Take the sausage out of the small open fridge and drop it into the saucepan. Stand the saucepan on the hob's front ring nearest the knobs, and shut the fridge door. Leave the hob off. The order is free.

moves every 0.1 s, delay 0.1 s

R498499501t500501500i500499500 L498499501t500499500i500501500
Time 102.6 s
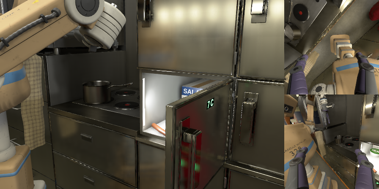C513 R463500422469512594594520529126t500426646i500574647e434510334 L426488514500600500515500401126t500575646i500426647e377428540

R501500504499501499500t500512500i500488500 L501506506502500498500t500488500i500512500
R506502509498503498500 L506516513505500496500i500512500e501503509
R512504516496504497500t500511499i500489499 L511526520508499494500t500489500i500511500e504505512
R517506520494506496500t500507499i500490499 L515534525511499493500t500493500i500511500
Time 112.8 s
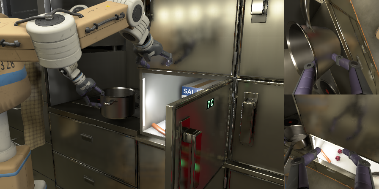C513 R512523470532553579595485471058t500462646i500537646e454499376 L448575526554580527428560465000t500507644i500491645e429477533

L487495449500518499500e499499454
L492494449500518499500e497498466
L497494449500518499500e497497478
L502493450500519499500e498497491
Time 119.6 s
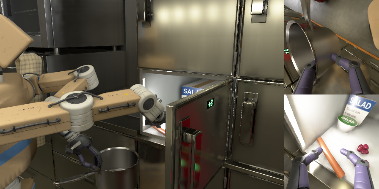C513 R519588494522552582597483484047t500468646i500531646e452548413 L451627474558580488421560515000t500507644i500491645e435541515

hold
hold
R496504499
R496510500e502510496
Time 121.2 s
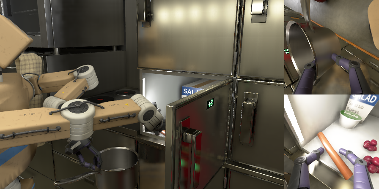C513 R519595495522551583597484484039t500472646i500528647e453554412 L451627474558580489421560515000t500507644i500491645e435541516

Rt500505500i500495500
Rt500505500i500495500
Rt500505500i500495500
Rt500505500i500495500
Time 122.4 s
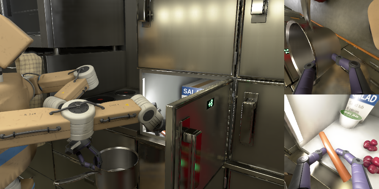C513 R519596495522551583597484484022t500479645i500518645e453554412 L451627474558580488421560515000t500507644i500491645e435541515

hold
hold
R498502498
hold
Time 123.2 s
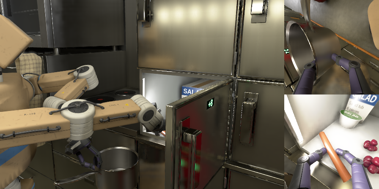C513 R519596495522551583597484484022t500480645i500518645e453554412 L451627474558580489421560515000t500507644i500491645e435541516

R498502498
hold
R498501498
hold
R497500498
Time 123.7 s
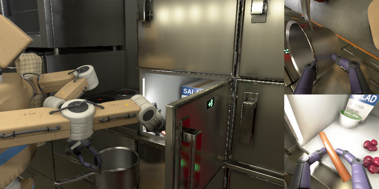C513 R519596495522551583597484484022t500479646i500518645e453554412 L451627474558580488421560515000t500507644i500491645e435541516

R497500498
hold
R497499498
hold
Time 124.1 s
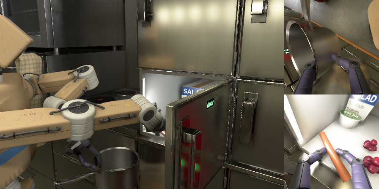C513 R519596495522551583597484484021t500480646i500518645e453554412 L451627474558580488421560515000t500507644i500491645e435541515

R497498498
R497497498t500509497i500490497
R497494498t500507498i500492498
R496488497t500504499i500496500
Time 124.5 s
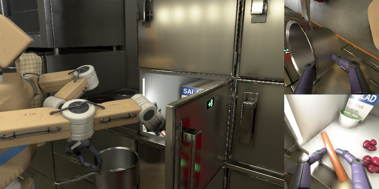C513 R519595495522552583597484484019t500481645i500517645e453554412 L451627474558580488421560515000t500507644i500491645e435541515

R495482496t500502499i500498500
R494479492
R492479487t500504499i500496499
R492482485t500505499i500495499
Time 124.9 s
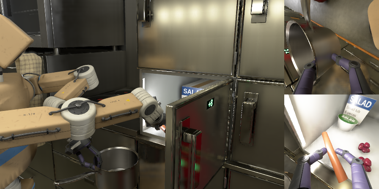C513 R518587492523552583597483483021t500480645i500518646e455553405 L451627475558580488421560515000t500507644i500491645e435541515

R493488487t500506498i500493498
R495493493t500506498i500492497
R496497498t500507498i500490497
Rt500508498i500489497
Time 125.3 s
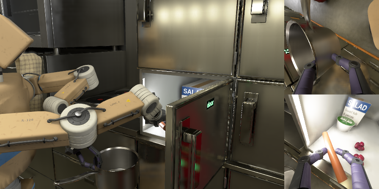C513 R517584488523551583597484483019t500481645i500517646e457554400 L451627474558580489421560515000t500507644i500491645e435541515

Rt500508497
Rt500509497i500489497
Ri500489496
R496499500
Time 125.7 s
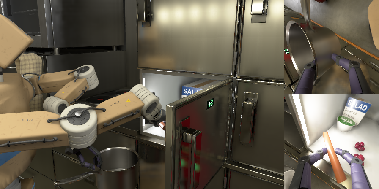C513 R517584488523552583597484484018t500482646i500516646e457554400 L451627474558580489421560515000t500507644i500491645e435541515

R496499501
hold
hold
hold
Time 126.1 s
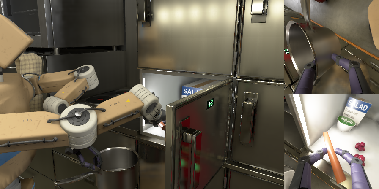C513 R517584489523552583597484484018t500482646i500516646e457554400 L451627474558580489421560515000t500507644i500491645e435541515

R492500487499498501500
R485502474497497502500
R478504464494495503500
R471506461492492505500e502499470
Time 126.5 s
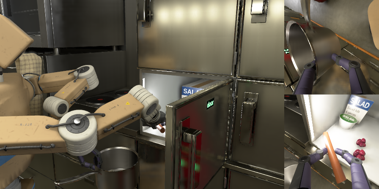C513 R513585482519555582598485487018t500482646i500516646e457557394 L451627474558580488421560515000t500507644i500491645e435541515

R462508468491490506500e501495473
R454510478490490506500e501494478
R450512490490490506500e501492486
R448514499490490506500e500491493
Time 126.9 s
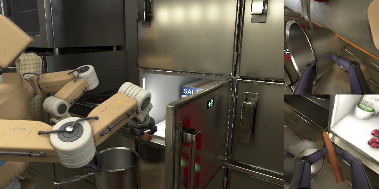C513 R497590469505566575600491501018t500482646i500516646e458557381 L451627474558580489421560515000t500507644i500491645e435541515

R451515503491491505500e501492499
R453515503492491504500e500498501
R465512501494494503500e500503503
R476508500496496502500e500503503
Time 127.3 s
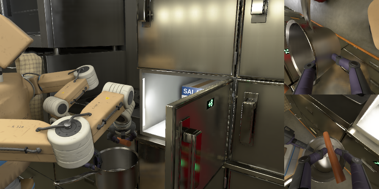C513 R477597470492574566599498514018t500482646i500516646e458555378 L451627474558580489421560515000t500507644i500491645e435541515

R487504499
R493502499
R497499500
hold
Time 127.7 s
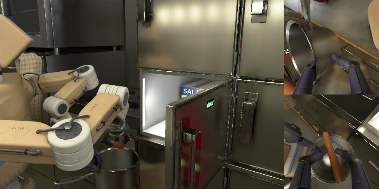C513 R472599469489576564599500517018t500482646i500516646e458557378 L451627474558580489421560515000t500507644i500491645e435541515

R499498501499499500500
hold
R499498500500500500500
R498501500
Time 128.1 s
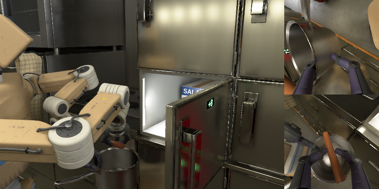C513 R472599469489576564599500517018t500482646i500516646e458556378 L451627474558580489421560515000t500507644i500491645e435541515

R499511499
R500522499
R500530499
R499533500
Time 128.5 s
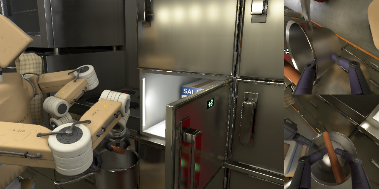C513 R473606469489576564599500517018t500482646i500516646e458559378 L451627474558580489421560515000t500507644i500491645e435541515

R499534500
R499532500
R499527500
R498522500t500507498i500492498
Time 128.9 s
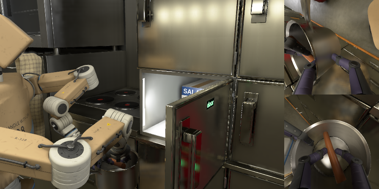C513 R473621469488576564599501517018t500482646i500516646e456568377 L451627474558580489421560515000t500507644i500491645e435541515

R499511500t500502499i500497499
R499503500t500499500i500501500
Rt500497500i500503500
Rt500495500i500505500
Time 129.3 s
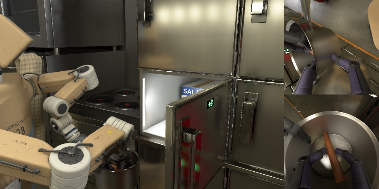C513 R473625469489576564599500517021t500480646i500518646e455572377 L451627474558580489421560515000t500507644i500491645e435541515

Rt500494500i500507500
Rt500496500
hold
R498496500
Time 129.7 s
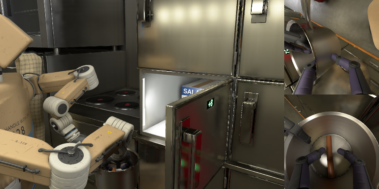C513 R473625469489576564599500517033t500474646i500524646e455572377 L451627474558580489421559515000t500507644i500491645e435541515

R499485499
R499472497
R499462495e504477496
R500457494
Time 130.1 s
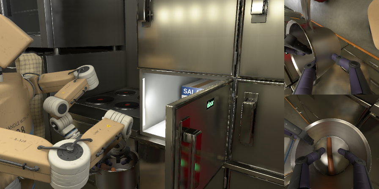C513 R473617468489576564599500517033t500474646i500525646e456569376 L451627474558580489421559515000t500507644i500491645e435541515

R500465495
R499477497
R499487499
R499493500
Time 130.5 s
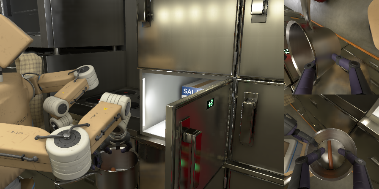C513 R473604466489576564599500517033t500474646i500525646e457560375 L451627474558580489421559515000t500507644i500491645e435541516

hold
hold
hold
hold
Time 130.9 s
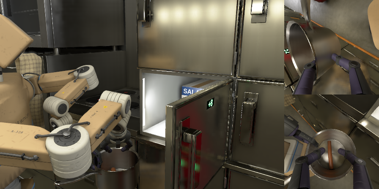C513 R473604466489576564599500517033t500474646i500525646e457560375 L451627474558580489421559515000t500507644i500491645e435541515

hold
R500498501
hold
hold
hold
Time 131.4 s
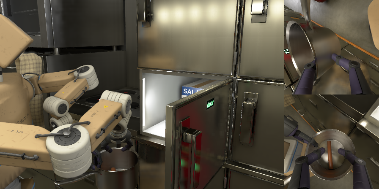C513 R474604466489576564599500517033t500474646i500525646e457559375 L451627474558580489421559515000t500507644i500491645e435541515

R499498500 L499496500
R499494500e500498502 L499492500499500498500e500496505
R498488500e499494504 L499486501e500492506
R498483501e498489505 L498481501e499487506
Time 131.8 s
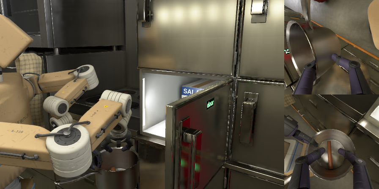C513 R474603466489576564599500517033t500474646i500525646e457559375 L452626474558580488421559515000t500507644i500491645e435540516

R498479501e498485505 L498478500e499483505
R498476500e498482505 L499474500e498480506
R499472500500500499500e498478505 L499470500e498476506
R498474500e498478504 L498472501e498477506
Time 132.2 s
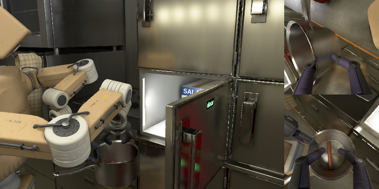C513 R474593466489576564599500517033t500474646i500525646e456550377 L452616474558580488421560515000t500507644i500491645e434530517

R498475501e498478504 L498474501e499479505
R499476501e498478504 L499475500e499479505
R499476500e498478504 L499474500e499478505
R498476500e499478504 L499474500e499478505
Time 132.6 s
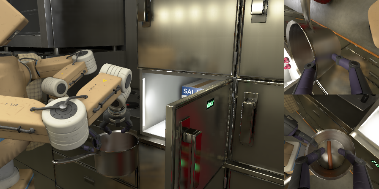C513 R474583466489576564599500517033t500474646i500525646e455541378 L451606474558580488421560515000t500507644i500491645e434521518

R498476501e499478504 L498474500e499479505
R499478501e499479504 L498476500e499481504
R499479500e499480503 L498477501e499481504
R498479500e499481503 L499478501e499482505
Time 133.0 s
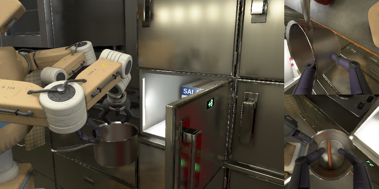C513 R474574466489576564599500517033t500474646i500525646e455534379 L451597474558580488421560515000t500507644i500491645e433514519

R498480500e499482503 L499478500e499482504
R498481500e499482503 L498479500e499483504
R498480500e499481503 L498479500e500483504
R499477500e499479504 L498476501e499480504
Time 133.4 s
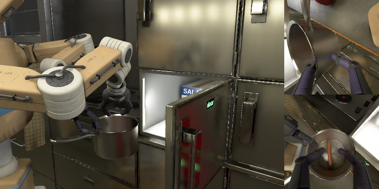C513 R474565466489576564599500517033t500474646i500525646e454524379 L451588474558580488421559515000t500507644i500491645e433504520

R498478500e499479504 L498476501e499480504
R498476501e499478504 L498475500e499479505
R498477501e499479504 L498476500e500480504
R498479500e499480504 L498476500e500481504
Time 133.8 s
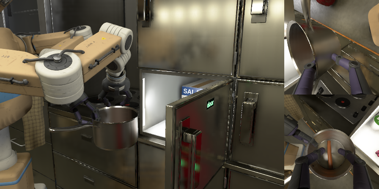C513 R474555466489576564599500517033t500474646i500525646e454516380 L451579474558580488421560515000t500507644i500491645e433495520

R498480500e499480503 L499477500e500482504
R498483500e499482503 L499482500e500485504
R498489500 L498488501e500493503
Re501494502 Le500498504
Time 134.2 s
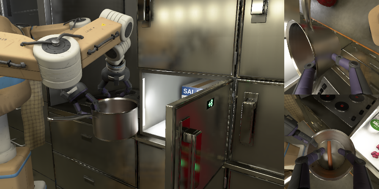C513 R474549466489576564599500517033t500474646i500525646e453510381 L452572474558580488421560515000t500507644i500491645e433489520

R498497500500500501500
hold
R498499500
hold
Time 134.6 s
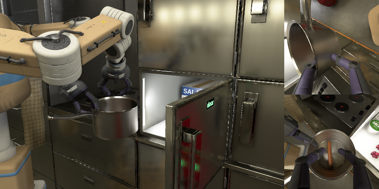C513 R474548466488576564599501517033t500474646i500525646e453509381 L451571474558580488421560515000t500507644i500491645e433489520

R499498500t500503500i500497500
R509496497501499498500t500505500i500496500e501491499
R522493493502499495500t500505500i500496500e502481494
R535489487504498493500t500505500i500496500e502472492 L494498498497497499500e499498499
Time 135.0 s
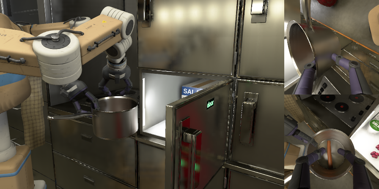C513 R476548466489576564598499518029t500477646i500523646e453508380 L451571474559580488421560515000t500507644i500491645e433489520

R542486482504497491500t500505500i500496500e502469494 L489501497494494500500e500491493
R546483477504498489500t500505500i500496500e500470497 L481505507494492500500e498485486
R543483473504498488500t500505500i500496500e500476498 L475508522496491500500e496481480
R540482470503498486500t500505500i500496500 L478507537498489499500e494478478
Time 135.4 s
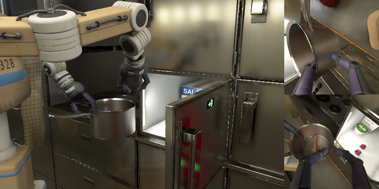C513 R494543458496573568597486521018t500483646i500518646e454496377 L448573475558581488419559506000t500507644i500491645e432486516

R538481468502498485500t500505500i500496500 L486505547499486499500e496482489
R535481465501498485500t500505500i500496500 L495502551500484499500e497484498
R533482464500499485500t500505500i500496500 L500499552500483499500e499488509
R530481460499499484500t500505500i500496500 L503497552500482498500e502492521
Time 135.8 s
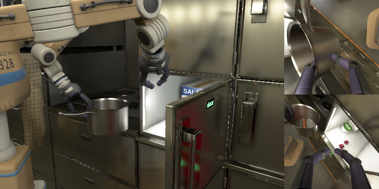C513 R511535444508570571591466523008t500489646i500514646e453488375 L442576493558581497419558490000t500507644i500491645e430479510

R526481459498498484500t500505500i500496500 L505497550500483498500e503495533
R523482456497498483500t500503500i500496500 L508496550500483498500e501495544
R521483456496499483500i500496500 L510495549500483498500e498497554
R519485454495499483500i500498500 L511495549501482498500e494498557
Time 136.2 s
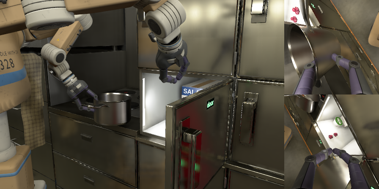C513 R525528426522568570580446527000t500495646i500510647e452482371 L444576515557581512424558469000t500507644i500491645e430476523

R516485453494498483500t500504498i500495498 L512495548501483498500e489497551
R513489451493498484500t500507497i500490496 L514494548501483498500e484501554
R512491449493498483500t500508496i500489495 L515494548500483498500e480505553
R509499449492496483500t500503499i500496498 L516495548500483499500e478510549
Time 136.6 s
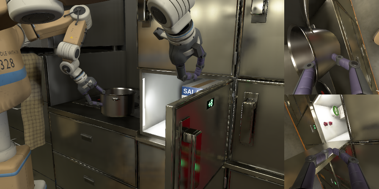C513 R534522405537566565564431534000t500496646i500508646e449479363 L450575536552581526435558451000t500507644i500491645e425475548

R506506450492495484500 L517494547501484498500e479508539
R503519456494494486500 L518493548501483498500e483507527
R498531468496493488500 L519493545501484498500e487510520
R496533480498493492500 L520493543501484498500e491511515
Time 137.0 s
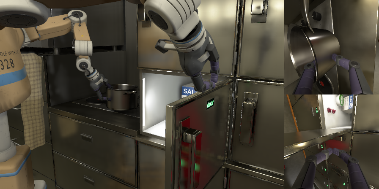C513 R539527382548562562541422547000t500496646i500509646e446485351 L459574560542582539451557434000t500507644i500491645e414479568

R495526492500495496500i500496498 L518494540501485498500e497510507
R496515499501497498500t500502498 L514495527501488498500
L507497511501492498500
R496499501 L502497500
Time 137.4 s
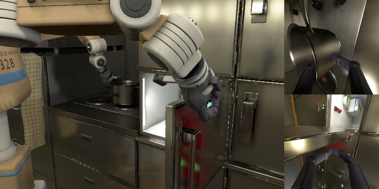C513 R538537379547560565533420550000t500496646i500509646e446490350 L465574574534582546464557426000t500507644i500491645e412482571

Rt500502499 L500497498
Ri500497499
L499497499502500499500
L499497500503500499500
